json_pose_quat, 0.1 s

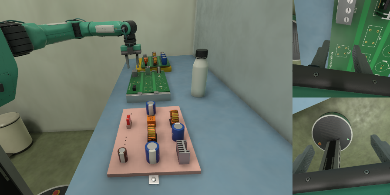R 381 -197 284, 0 0 -100, 0 -100 0, 110. L 469 566 115, 1 0 -100, 99 15 0, 44. Base. Camera 730 -315 380, -19 86 -47, 98 18 -7
{"right": {"position": [0.381, -0.197, 0.284], "rotation": [0.001, 1.000, 0.000, -0.001], "gripper": 0.110}, "left": {"position": [0.469, 0.566, 0.115], "rotation": [0.002, 0.651, 0.759, 0.001], "gripper": 0.044}, "base": [0.000, 0.000, 0.000]}

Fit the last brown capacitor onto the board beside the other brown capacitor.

{"right": {"rotation": [0.000, 1.000, 0.000, -0.001]}, "left": {"position": [0.480, 0.512, 0.121], "rotation": [0.003, 0.661, 0.750, 0.000]}}
